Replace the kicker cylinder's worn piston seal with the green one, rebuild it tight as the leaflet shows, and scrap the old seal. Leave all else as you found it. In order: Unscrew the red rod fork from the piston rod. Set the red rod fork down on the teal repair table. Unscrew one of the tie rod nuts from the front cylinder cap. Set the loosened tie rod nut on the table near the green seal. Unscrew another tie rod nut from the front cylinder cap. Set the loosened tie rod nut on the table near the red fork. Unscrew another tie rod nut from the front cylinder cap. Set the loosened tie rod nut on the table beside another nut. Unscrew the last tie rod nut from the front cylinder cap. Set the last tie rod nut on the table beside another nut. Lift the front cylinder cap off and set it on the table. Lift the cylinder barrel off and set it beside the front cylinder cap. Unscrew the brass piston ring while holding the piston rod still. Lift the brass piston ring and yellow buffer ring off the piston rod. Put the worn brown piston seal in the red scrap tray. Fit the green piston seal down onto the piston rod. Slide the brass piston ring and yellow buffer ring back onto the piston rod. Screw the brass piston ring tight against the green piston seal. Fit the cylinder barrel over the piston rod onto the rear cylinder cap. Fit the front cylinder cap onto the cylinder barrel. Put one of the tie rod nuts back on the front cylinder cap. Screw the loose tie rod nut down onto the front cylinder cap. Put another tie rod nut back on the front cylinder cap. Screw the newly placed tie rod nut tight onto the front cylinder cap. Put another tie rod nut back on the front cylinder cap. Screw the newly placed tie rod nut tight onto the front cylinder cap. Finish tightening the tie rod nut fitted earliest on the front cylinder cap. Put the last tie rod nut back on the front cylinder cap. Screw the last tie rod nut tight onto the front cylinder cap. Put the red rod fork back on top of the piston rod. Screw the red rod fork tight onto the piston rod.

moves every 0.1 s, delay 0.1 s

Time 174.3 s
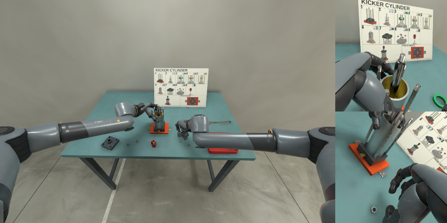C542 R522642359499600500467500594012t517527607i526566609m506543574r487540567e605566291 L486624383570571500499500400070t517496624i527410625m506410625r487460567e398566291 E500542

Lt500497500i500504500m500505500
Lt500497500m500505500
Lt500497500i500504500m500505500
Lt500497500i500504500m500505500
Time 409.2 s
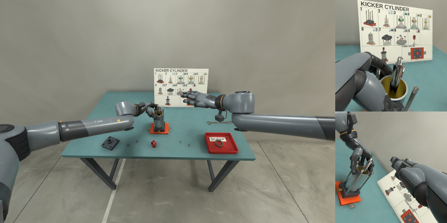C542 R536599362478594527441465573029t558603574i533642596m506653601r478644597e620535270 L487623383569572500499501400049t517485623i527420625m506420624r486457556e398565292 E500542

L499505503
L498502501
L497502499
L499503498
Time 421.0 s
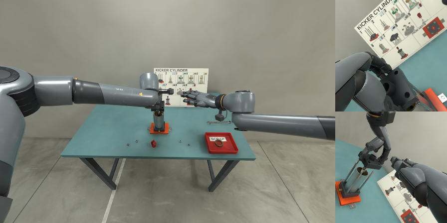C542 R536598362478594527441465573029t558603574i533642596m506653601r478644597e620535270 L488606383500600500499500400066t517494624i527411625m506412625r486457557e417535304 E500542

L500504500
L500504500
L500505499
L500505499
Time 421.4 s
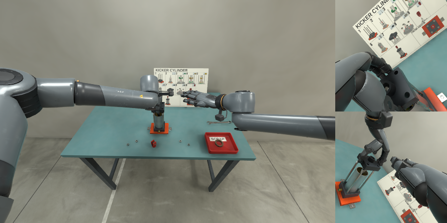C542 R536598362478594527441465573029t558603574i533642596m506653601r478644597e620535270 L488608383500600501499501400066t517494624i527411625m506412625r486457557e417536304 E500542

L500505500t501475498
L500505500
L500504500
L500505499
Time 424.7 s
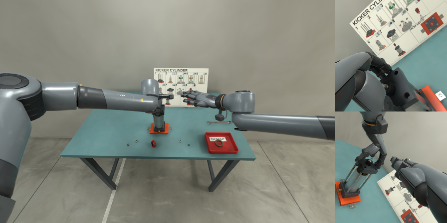C542 R536598362478594527441465573029t558603574i533642596m506653601r478644597e620535270 L488612383501600500499500400066t517494624i527412625m506412624r486457557e417538305 E500542

L500504499
L500505500
L500505500
L500505499
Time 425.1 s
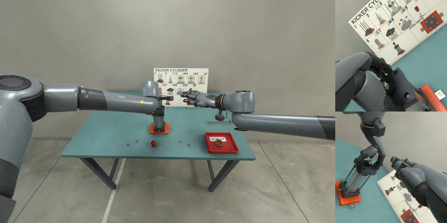C542 R536598362478594527441465573029t558603574i533642596m506653601r478644597e620535270 L488614383501600500499500400066t517494624i527412625m506412624r486457557e417540305 E500542

L500504499
L500505499
L500505500
L500505500
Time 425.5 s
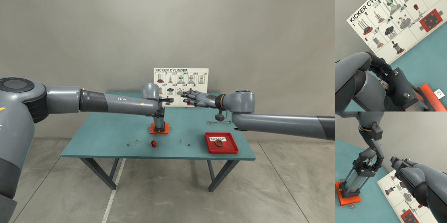C542 R536598362478594527441465573029t558603574i533642596m506653601r478644597e620535270 L488617383501600500499500400066t517494624i527412625m506412624r486457557e417541305 E500542

L500504500
L500503499e502500501
L500504499e501498500
L500499500e500500500
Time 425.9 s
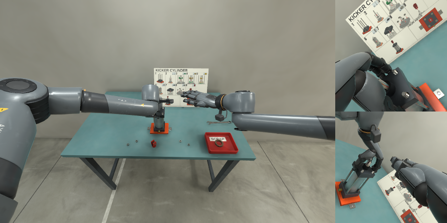C541 R536598362478594527441465573029t558603574i533642596m506653601r478644597e620535270 L488617383501600500499500400066t516494624i527412625m506412624r486457557e418541306 E500542

Le499503500
hold
hold
hold
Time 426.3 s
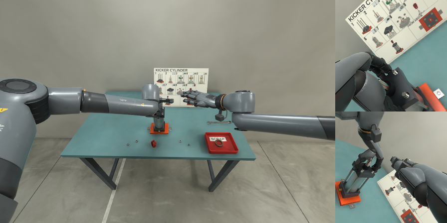C542 R536598362478594527441465573029t558603574i533642596m506653601r478644597e620535270 L488617383501600500499500400066t517494624i527412625m506412624r486457557e417542305 E500542

hold
Rt502499501i500499502m500499501
Rt517484510i499492510m500482514r501494506
Rt522456527i498481518m500436523r504462522
Rt503427543i497471522m500402495r508415510
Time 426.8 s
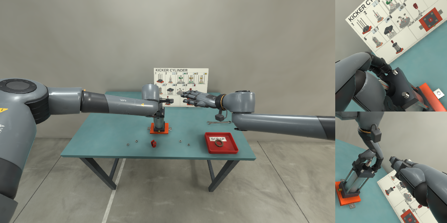C542 R536598362478594527441465573029t568595579i533639602m506642611r479640601e620535270 L488617383501600500499500400066t517494624i527412625m506412624r486457557e417542305 E500542

Rt462410541i497471518m500414461r508406469
Rt445426523i498482509m500455455r505438449
Rt452453505
Rt475477497m500498493
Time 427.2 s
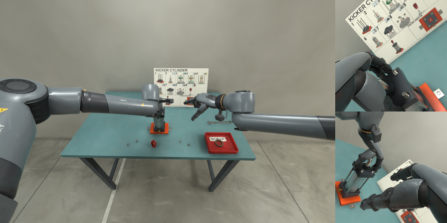C542 R536598362478594527441465573057t535502625i529605624m506545581r487541575e620535270 L488617383501600500499500400066t517494624i527412625m506412624r486457557e417542305 E500542

Rt488491497m500500495r500500496
hold
Rt497502501i500501500 L500500500t503477498i500510500m499511499
R500505499499501499500t499508502i499495500 Lt501490500i500505500m500505500
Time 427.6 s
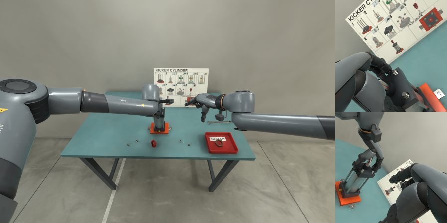C542 R536598362478594527441465573070t517487622i529602625m506544575r487541567e620535270 L488617383501600500499500400066t517494624i527412625m506412624r486457557e417542305 E500542

R499513497498503499500t500513502i499489500 L499499499t500501500i500499500m500499500
R498523495496505498500t500513501i499488499 L500498499i500499500
R499532494493507497500i499489493 L500497500t500501500i500498500m500499500
R498541492492509495500i499488486 L500493500t500502500i500498500m500498500
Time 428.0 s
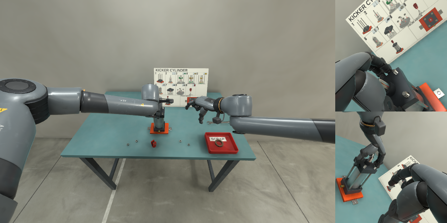C542 R535605360481595523444470577051t517500624i528590624m506544575r487541567e620539273 L488617383501600500499500400070t517497624i528410625m506410625r486457557e417542305 E500542

R498550491491510494500i499488486 L500489500t500503500i500496500m500496500
R497554490490511494500t499487498i499490491e491520520 L500480500t500510500i501491500m500491500r500501504
R497554490490511494500t500487499i499490497 L500471500t500513499i501488500m500487500r500502506
R498547491491510495500t500506500i500499500r500500499 L494466499r500502507
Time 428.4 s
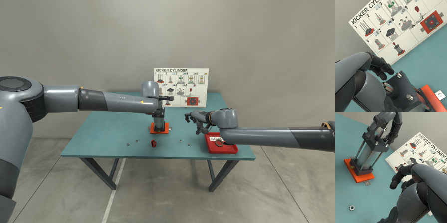C542 R535627356492599511455486588047t516496624i527575610m506544575r487541567e616548281 L488610383501600500499500400085t516504624i528402625m506403625r487458559e416538304 E500542

R499541492492509496500t500506500 L486465496r500501505
R498531494494507496500i500497500 L470474491i500498500r500500504e476482482
R498521495496504497500t500503498 L453489486500501500500
R499511497498502498500t500507493 L447508482500504500500
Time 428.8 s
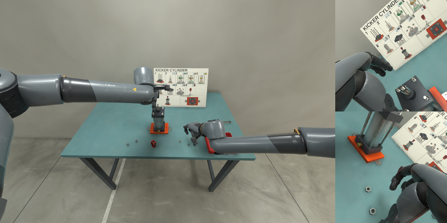C542 R534644353498600501466498594041t517500624i526572610m506544575r487541566e611555286 L479598380501600501499501400096t517511622i529395624m506395625r487460566e405531296 E500542

R499504499t501514485 L451526478499507500500
Rt500512485 L465540477499509500500
Rt500510490 L477550477499511500500e480516483
Rt500509496 L485555477500512500500e486517488
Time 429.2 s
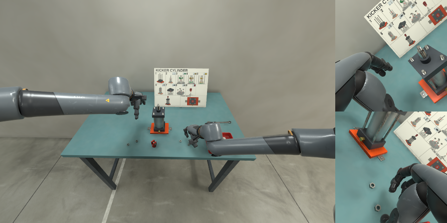C542 R535646352500600500467500594025t517515609i526569609m506544575r487541566e612556287 L461610371501600500488501401096t517511622i529395624m506395625r487459566e393537286 E500542

Rt501503499i500495498m500500499 L487555478500513500500e488521490
Rt500498500i500500499m500499500 L487550479500512500500e491522492
Rt500503500i500501500 L488543483500510500500
Rt500505499i500498499m500500499 L492532487500507500500
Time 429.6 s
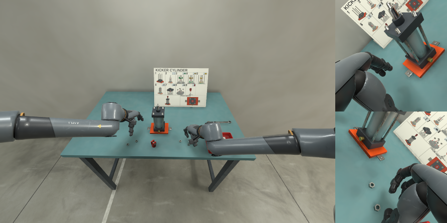C542 R534645352500600500467500594020t518519608i526567608m506544575r487541566e612556286 L455633362500600501470501405096t517511622i529395624m506395625r487459566e389545282 E500542

Rt499500500i500501501m500501500 L495522491500505500500
Rt500501500 L498512495
Rm500500501 L499505498
Rt500502500i500501500
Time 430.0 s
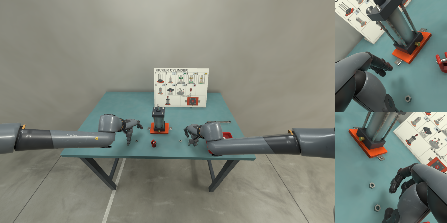C542 R534645352500600500467500594018t517522608i526568609m506544574r487541566e611556286 L453641359500600501464501407096t517511622i529395624m506395625r487459566e387549281 E500542

hold
hold
R500506499500501500500
R500514499500502500500
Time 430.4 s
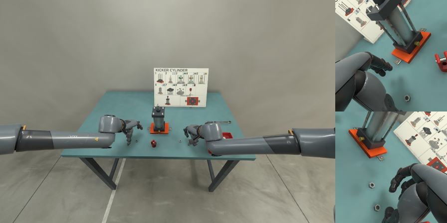C542 R534646352500600500467500595017t517523608i526569609m506544575r487541566e611557287 L453641359500600501465501406096t517511622i529395624m506395625r487459566e387549281 E500542

R500521499500502500500e496512503
R500525499500502500500
R500522499
R500516499
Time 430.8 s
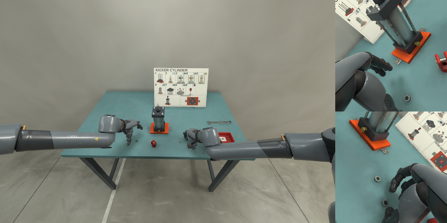C542 R534656352500600500470500595017t517523608i526569609m506544575r487541566e609563288 L453641359500600501465501406096t517511622i529395624m506395625r487459566e387549281 E500542

R500509500
hold
hold
R500500501
R500500503
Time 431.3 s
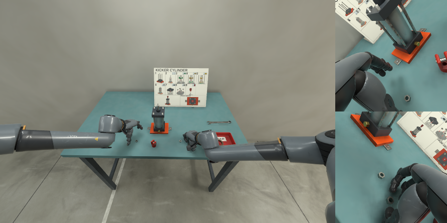C542 R534658352500600500470500595016t517523608i526568609m506544575r487541566e609565288 L453641359500600501465501406096t517511622i529395624m506395625r487459566e387549281 E500542

R500501503
R500502501
hold
hold
Rt500505500i499496500
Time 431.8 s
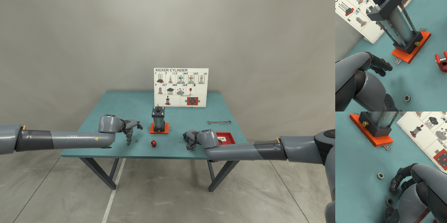C542 R534658353500600500470500595016t517524607i526568609m506544575r487541566e609565288 L453641359500600501465501406096t517511622i529395624m506395625r487459566e387549281 E500542

hold
Ri499495500
Ri499496500
Rt500502500i499496500
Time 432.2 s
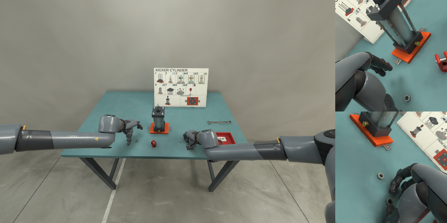C542 R534658353500600500470500595009t517528607i525563608m506544575r487541566e609565288 L453641359500600501465501406096t517511622i529395624m506395625r487459566e388549281 E500542

Ri500496500
Rt500503500i500496500
Ri500496501
Rt500503501i500496501
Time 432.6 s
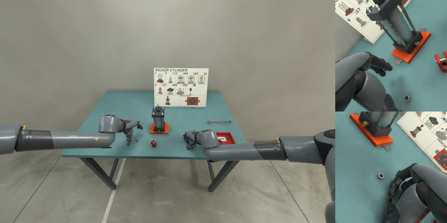C542 R534658353500600500470500595004t517531607i525558608m506544575r487541566e609565288 L453641359500600501465501406096t517511622i529395624m506395625r487459566e388549281 E500542

Rt500503501i500496501
Rt500500499i500499499
Rt501503498i500497497m500500498r500500499
Rt501506497i500495496m500500497r500500497
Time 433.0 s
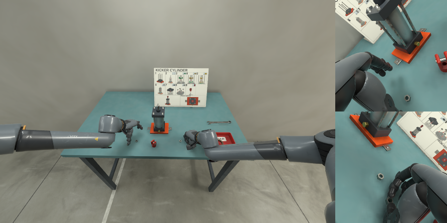C542 R534658353500600500470500595002t517532607i525556608m506544575r487541566e609565288 L453641359500600501465501406096t517511622i529395624m506395625r487459566e388549281 E500542

Ri500494497
Rt501507498i499493497m500500497r500500497
Rm500500497r500500497
Rt501507498m500500497
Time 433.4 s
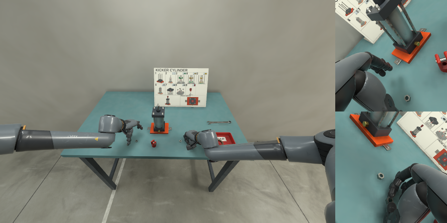C542 R534658353500600500470500595002t517532607i525556608m506544571r487541562e609565288 L453641359500600501465501406096t517511622i529395624m506395625r487459566e388549281 E500542

Rm500500497r500500497
hold
R501497499m500500497r500501497
R501490499
